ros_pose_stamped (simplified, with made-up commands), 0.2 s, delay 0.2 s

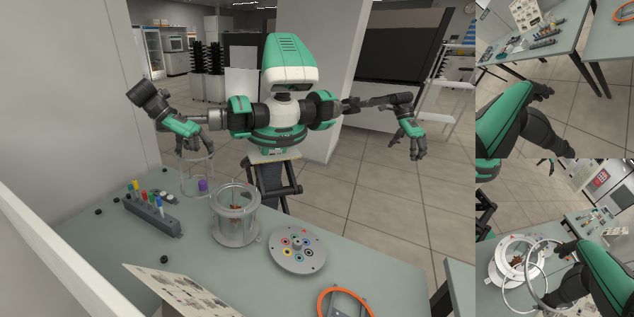R 359 -419 377, 4 6 -100, 32 95 7, 88, tips 14 -1 126, 24 104 125, 6 101 127, -10 40 66, -22 39 60. L 340 440 263, 0 0 -100, -100 0 0, 96, tips 15 12 123, 21 -106 124, 4 -106 125, -13 -107 122, -28 -104 102. Base. Camera 963 -412 703, -84 19 -51, 22 97 -1
right_pose: {position: {x: 0.3593, y: -0.4189, z: 0.3768}, orientation: {x: 0.162, y: 0.986, z: 0.032, w: 0.014}}
right_gripper: {position: 0.0884}
right_thumb: {thumb_x: 0.0137, thumb_y: -0.0008, thumb_z: 0.1256}
right_index: {index_x: 0.0238, index_y: 0.1042, index_z: 0.1249}
right_middle: {middle_x: 0.0063, middle_y: 0.1010, middle_z: 0.1266}
right_ring: {ring_x: -0.0100, ring_y: 0.0401, ring_z: 0.0662}
right_little: {little_x: -0.0215, little_y: 0.0390, little_z: 0.0602}
left_pose: {position: {x: 0.3397, y: 0.4401, z: 0.2632}, orientation: {x: 0.706, y: -0.708, z: 0.000, w: 0.002}}
left_gripper: {position: 0.0960}
left_thumb: {thumb_x: 0.0151, thumb_y: 0.0121, thumb_z: 0.1231}
left_index: {index_x: 0.0211, index_y: -0.1057, index_z: 0.1242}
left_middle: {middle_x: 0.0040, middle_y: -0.1063, middle_z: 0.1253}
left_ring: {ring_x: -0.0125, ring_y: -0.1069, ring_z: 0.1216}
left_little: {little_x: -0.0282, little_y: -0.1044, little_z: 0.1022}
base: {forward: 0.0000, left: 0.0000, turn_left: 0.000}

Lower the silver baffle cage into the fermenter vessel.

right_pose: {position: {x: 0.3587, y: -0.3267, z: 0.3755}, orientation: {x: 0.043, y: 0.998, z: 0.040, w: 0.008}}
right_gripper: {position: 0.0960}
right_thumb: {thumb_x: 0.0157, thumb_y: -0.0288, thumb_z: 0.1156}
right_index: {index_x: 0.0237, index_y: 0.1043, index_z: 0.1250}
right_middle: {middle_x: 0.0050, middle_y: 0.1341, middle_z: 0.1137}
right_ring: {ring_x: -0.0100, ring_y: 0.0401, ring_z: 0.0663}
right_little: {little_x: -0.0214, little_y: 0.0390, little_z: 0.0602}
left_pose: {position: {x: 0.3396, y: 0.4403, z: 0.2632}, orientation: {x: 0.706, y: -0.708, z: 0.001, w: 0.002}}
left_thumb: {thumb_x: 0.0150, thumb_y: 0.0120, thumb_z: 0.1231}
left_middle: {middle_x: 0.0040, middle_y: -0.1062, middle_z: 0.1253}
left_ring: {ring_x: -0.0126, ring_y: -0.1069, ring_z: 0.1215}
